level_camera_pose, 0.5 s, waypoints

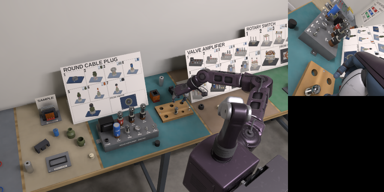R 216 1046 1066, -6 99 14, -99 -4 -13, 21, tips 13 16 104, 12 62 105, 6 37 62, -8 34 55, -18 33 50. Base. Camera 1162, 3 69 72, 100 -4 0
R554762516494599514401496487021t500500500i500500500m500500500r500500500l500500500 B500500500

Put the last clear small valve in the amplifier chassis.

R553773517500600501401500488021r500500499l501500499
